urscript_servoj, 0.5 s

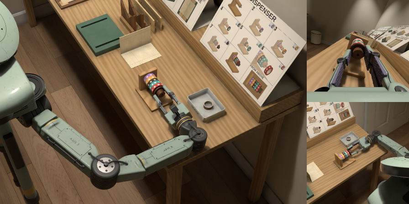R joints 78 81 -95 78 -7 87 -118, 699 -125 75, 4 100 0, 93 -4 36, 37. Torso joints 543. Base. Camera -11 -1215 1571, 34 55 -76, 85 -53 -1
servoj([1.3688, 1.4162, -1.6618, 1.3699, -0.1266, 1.5147, -2.0610])
rq_move(176)
set_torso([0.543])
set_base([0.000, 0.000, 0.0000])

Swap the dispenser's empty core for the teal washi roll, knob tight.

servoj([1.3696, 1.4148, -1.6604, 1.3686, -0.1263, 1.5152, -2.1226])
rq_move(216)
set_base([0.000, 0.000, -0.0006])
